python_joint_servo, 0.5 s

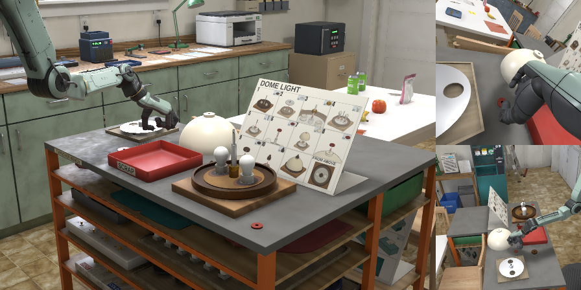R joints -44 15 75 -29 -63 67, 559 361 51, 4 17 -98, 97 -23 0, 24, tips 22 26 129, 22 87 132, 8 52 90, -14 48 79. Torso joints 836. Base. Camera 147 -1456 606, 32 90 -31, 94 -33 -1
arm.servo_j([-0.763, 0.255, 1.302, -0.499, -1.099, 1.176])
arm.gripper.move(0.024)
arm.move_thumb(0.022, 0.026, 0.129)
arm.move_index(0.022, 0.087, 0.132)
arm.move_middle(0.008, 0.052, 0.090)
arm.move_ring(-0.014, 0.048, 0.079)
torso.move(0.836)
base.move(0.000, 0.000, 0.000)

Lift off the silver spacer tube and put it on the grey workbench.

arm.gripper.move(0.078)
arm.move_thumb(0.020, -0.012, 0.147)
arm.move_index(0.020, 0.124, 0.149)
arm.move_middle(0.008, 0.052, 0.089)
